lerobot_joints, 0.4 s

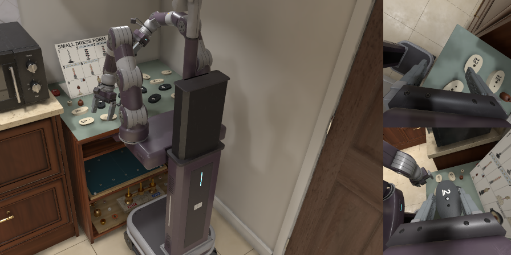R joints -2 18 5 87 -128 -75 -102, 475 -7 1101, 2 76 -65, 100 -5 -2, 57. L joints -8 14 7 130 -27 42 -40, 322 220 884, -11 32 -94, 94 34 0, 94. Torso joints 598. Base. Camera -1082 803 1884, 63 -52 -58, -59 -80 7
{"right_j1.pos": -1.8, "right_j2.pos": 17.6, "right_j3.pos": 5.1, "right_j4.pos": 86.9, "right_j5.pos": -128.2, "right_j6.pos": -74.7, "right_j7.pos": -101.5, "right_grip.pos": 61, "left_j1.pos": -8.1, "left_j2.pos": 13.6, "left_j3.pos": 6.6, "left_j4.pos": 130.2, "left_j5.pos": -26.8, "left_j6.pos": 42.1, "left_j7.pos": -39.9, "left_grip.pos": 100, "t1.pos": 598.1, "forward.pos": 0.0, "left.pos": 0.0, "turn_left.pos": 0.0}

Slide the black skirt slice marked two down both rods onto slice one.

{"right_j1.pos": -1.9, "right_j2.pos": 17.6, "right_j3.pos": 5.9, "right_j4.pos": 87.9, "right_j5.pos": -127.9, "right_j6.pos": -73.5, "right_j7.pos": -102.9, "right_grip.pos": 50, "left_j1.pos": -8.1, "left_j2.pos": 13.6, "left_j3.pos": 6.6, "left_j4.pos": 130.2, "left_j5.pos": -26.8, "left_j6.pos": 42.1, "left_j7.pos": -39.9, "left_grip.pos": 100, "t1.pos": 598.1, "forward.pos": -0.1, "left.pos": 0.0, "turn_left.pos": 0.0}
